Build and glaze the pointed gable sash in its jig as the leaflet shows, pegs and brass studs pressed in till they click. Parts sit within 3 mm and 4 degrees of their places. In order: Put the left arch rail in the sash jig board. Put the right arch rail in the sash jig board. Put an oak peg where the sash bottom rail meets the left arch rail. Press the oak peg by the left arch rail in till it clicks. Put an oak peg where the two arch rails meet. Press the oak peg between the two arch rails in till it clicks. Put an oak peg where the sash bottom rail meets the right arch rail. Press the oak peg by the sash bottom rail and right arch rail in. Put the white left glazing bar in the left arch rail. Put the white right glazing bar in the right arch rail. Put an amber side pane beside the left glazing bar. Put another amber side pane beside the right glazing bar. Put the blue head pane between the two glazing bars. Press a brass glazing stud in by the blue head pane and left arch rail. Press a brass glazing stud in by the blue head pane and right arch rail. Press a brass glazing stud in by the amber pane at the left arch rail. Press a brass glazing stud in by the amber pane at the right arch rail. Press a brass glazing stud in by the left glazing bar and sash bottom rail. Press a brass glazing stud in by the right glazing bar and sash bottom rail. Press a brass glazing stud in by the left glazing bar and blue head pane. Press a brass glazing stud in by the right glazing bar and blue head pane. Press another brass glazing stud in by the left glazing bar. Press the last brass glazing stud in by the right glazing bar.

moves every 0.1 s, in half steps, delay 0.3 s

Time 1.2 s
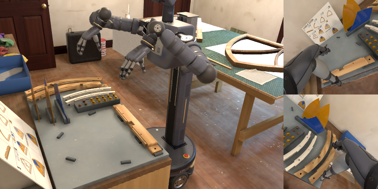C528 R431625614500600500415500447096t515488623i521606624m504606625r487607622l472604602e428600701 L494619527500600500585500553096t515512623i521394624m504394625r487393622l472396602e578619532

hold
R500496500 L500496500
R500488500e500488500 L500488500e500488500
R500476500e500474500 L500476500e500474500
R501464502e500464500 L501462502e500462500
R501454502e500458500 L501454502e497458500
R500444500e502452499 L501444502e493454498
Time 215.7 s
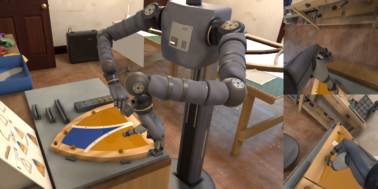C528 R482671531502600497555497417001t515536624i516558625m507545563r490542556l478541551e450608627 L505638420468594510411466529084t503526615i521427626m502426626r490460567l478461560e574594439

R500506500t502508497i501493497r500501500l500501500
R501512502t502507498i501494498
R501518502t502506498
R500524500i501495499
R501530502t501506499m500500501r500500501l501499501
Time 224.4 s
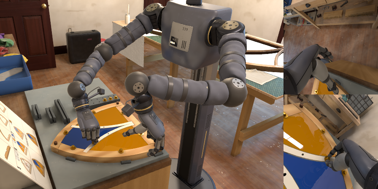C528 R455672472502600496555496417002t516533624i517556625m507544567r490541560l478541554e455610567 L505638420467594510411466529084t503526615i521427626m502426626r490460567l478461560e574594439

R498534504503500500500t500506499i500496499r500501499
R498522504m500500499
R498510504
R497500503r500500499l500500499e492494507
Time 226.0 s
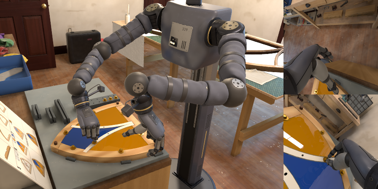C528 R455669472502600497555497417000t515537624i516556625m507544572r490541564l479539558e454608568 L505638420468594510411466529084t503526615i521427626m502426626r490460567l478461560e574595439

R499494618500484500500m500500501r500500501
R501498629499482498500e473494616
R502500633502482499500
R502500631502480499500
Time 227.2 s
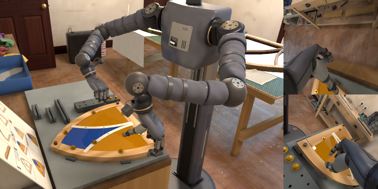C528 R456663542502600497579497439012t515528624i515566625m507544574r490541566l479539559e447601628 L505638420468594510411466529084t503526615i521427626m502426626r490460567l478461560e574594439

R500542540502494499500
R498540513
R500526500
hold
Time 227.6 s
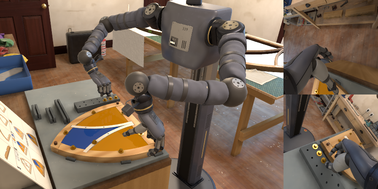C528 R456668562502600498585497447012t515528624i515566625m507544574r490541566l479539559e452594643 L505638420467594510411466529084t503526615i521427626m502426626r490460567l478461560e574594439

hold
R503502500t500504500i500497500
Rt500505500i500496500
R502502499
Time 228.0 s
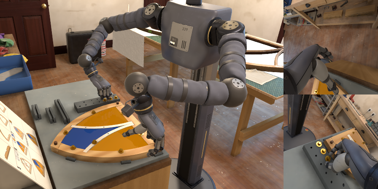C528 R456672562502600498585497447012t515528624i515566625m507544574r490541566l479539559e452595642 L505638420468594510411466529084t503526615i521427626m502426626r490460567l478461560e574594439

Rt500506500i500496500
Rt500505500i500496500
Rt500505500
Rt500505499
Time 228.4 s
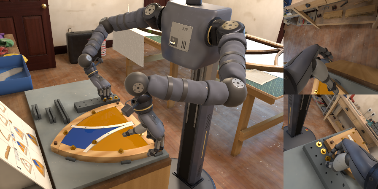C528 R456672562502600498585497447008t515530625i515562625m507544574r490541566l479539559e452595642 L505638420468594510411466529084t503526615i521427626m502426626r490460567l478461560e574594439

Rt501509497i501493498m500500498r500500498l500500499
R502500499t501513496i502489497m500500497r500500497l501500497
R502494499i502489496
R502486499m500500497r500500497
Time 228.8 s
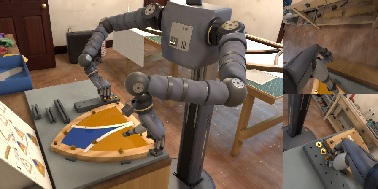C528 R456672562502600498585497447003t515533625i516559625m507544574r490541566l479539559e452595642 L505638420468594510411466529084t503526615i521427626m502426626r490460567l478461560e574594439

R500482500m500500497r500500497l501500498
R500478500m500500497l500500498
R500474500m500500497r500500497l500500498
R500468497m500500497l500500498
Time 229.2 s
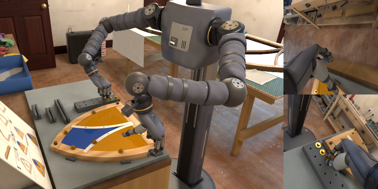C528 R456670562502600498585497447001t515535624i516557625m507544570r490540562l479539556e452595643 L505638420468594510411466529084t503526615i521427626m502426626r490460567l478461560e574594439

R497464487500502500500m500500497r500501497l500501498
R489472454499508498500
R482486421499516498500m500500497l500501498
R475494392500522500500r499501498
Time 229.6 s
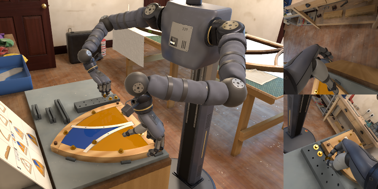C528 R456664562502600498585497447001t515535624i516557625m507544567r491540559l479539554e452592644 L505638420468594510411466529084t503526615i521427626m502426626r490460567l478461560e574594439

R471498375500526500500
R469498370500526500500e476530399
R471498372500526500500t502511497m500501499r500502499l500501499e480522398
R471498372500526503500e486518396
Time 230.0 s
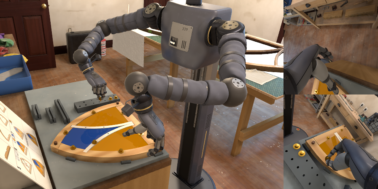C528 R452661547503600498579496439001t515535624i516557625m507544564r490541557l479540552e448597634 L505638420468594510411466529084t503526615i521427626m502426626r490460567l478461560e574594439

R471502375500526503500e493516395
R472508389498522501500
R478518411498518501500
R487528448498512501500
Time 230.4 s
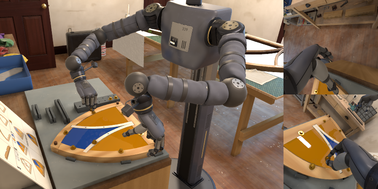C528 R445661516503600498564497423001t515535624i516557625m507545563r490543556l478541551e444603612 L505638420468594510411466529084t503526615i521427626m502426626r490460567l478461560e574595439

R496532480
R499522498
R500508503
R500502503500500503500
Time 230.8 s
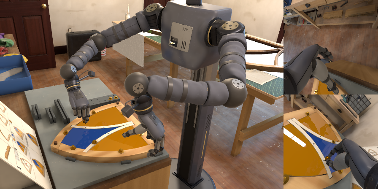C528 R441666500503600498555496417001t515535624i516557625m507545563r490543556l478541551e445606595 L505638420468594510411466529084t503526615i521427626m502426626r490460567l478461560e574594439

hold
hold
R502502499
R502504499
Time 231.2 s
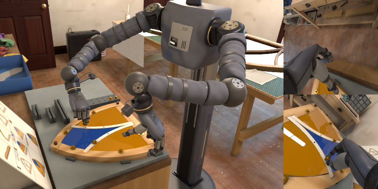C528 R441668500502600497555497417001t515535624i516557625m507545563r490543556l478541551e446607594 L505638420468594510411466529084t503526615i521427626m502426626r490460567l478461560e574594439

R502508499
R500510500
R501512502
R500510500
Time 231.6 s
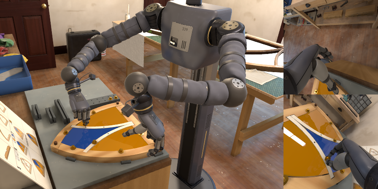C528 R441668500501600497555497417001t515535624i516557625m507545563r490543556l478541551e446607594 L505638420468594510411466529084t503526615i521427626m502426626r490460567l478461560e574595439

R500506500
hold
hold
R498506501i501491497
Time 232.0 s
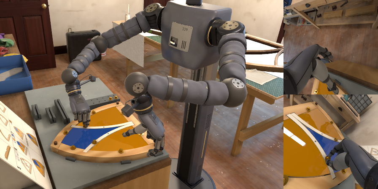C528 R441671500501600497555497417001t515535624i516557625m507545563r490543556l478541551e446608594 L505638420468594510411466529084t503526615i521427626m502426626r490460567l478461560e574595439

R498514501t502509497i501493498
R501520502t502508498i501494498
R501522502t502507498
R501530502t501506498i501495498m500500501r500499501l500500501
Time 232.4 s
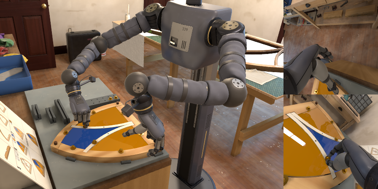C528 R441672500501600497555497417001t515535624i516558625m507545563r490543556l478541551e446609593 L505638420468594510411466529084t503526615i521427626m502426626r490460567l478461560e574595439

R501536502
Rt500506499m499499502r500499502
Rl501500501
R501522502i500495499
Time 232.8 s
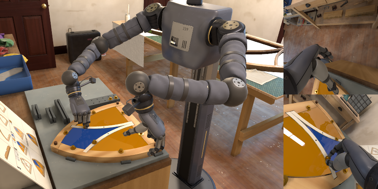C528 R441672500501600496555496416001t516535624i516558625m507545563r490543556l478541551e447610593 L505637420467594510411466529084t503526615i521427626m502426626r490460567l478461560e574594439

R501508502m500500501
R501500502l500500501
R500492500i501495499r500500501e495490504
R500484500t500505498m500500501
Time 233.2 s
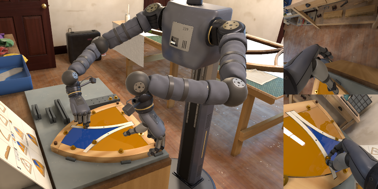C528 R441672500501600497555497416001t515536624i516558625m506544565r490542558l479541552e447610593 L505638420467594510411466529084t503526615i521427626m502426626r490460567l478461560e574595439

R500480500
hold
R501496502t500503499i500497499
Rl501499500
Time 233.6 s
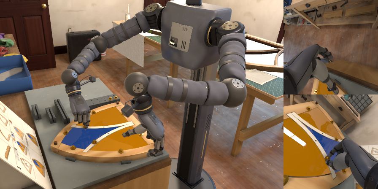C528 R441671500501600497555497417000t515536624i516558625m506544565r490542559l478541553e446608593 L505638420468594510411466529084t503526615i521427626m502426626r490460567l478461560e574595439

Rt499497502i499504502m500499509r500498507l501498507
R500498500t500496501i500503501m500499505r500499504l500499504
R501484504t500495501i499504501l500499503
R505470515500498500500t500493500i499506500m500500502r500500502l500500502
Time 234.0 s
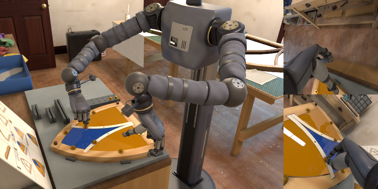C528 R441669500501600497555497417000t515540623i517554624m506544566r490542559l479541553e446608594 L505638420468594510411466529084t503526615i521427626m502426626r490460567l478461560e574594439

R515472545500492500500t500492500i499509500m500500502
R526484578500486500500t500493500
R534494603500480500500m500500501r500499501
R536496615500478497500e502482597
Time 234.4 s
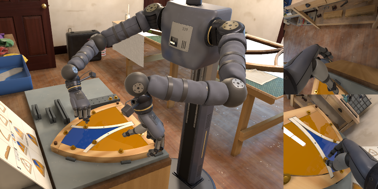C528 R442666501501600497556497417001t515535624i516558625m506543572r490541563l478539558e445606596 L505638420468594510411466529084t503526615i521427626m502426626r490460567l478461560e574594439

R537498616500478497500r500500501
R537500616502478499500
R538500618502476499500
R538498618502476499500
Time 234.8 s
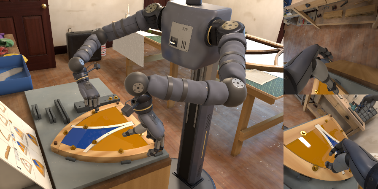C528 R449664524502600497567497426011t515528624i515565625m506543574r490540566l479539559e445604614 L505638420468594510411466529084t503526615i521427626m502426626r490460567l478461560e574594439

R537500616500478500500
R536504612500478500500
R528520590502482499500
R520536560500488497500
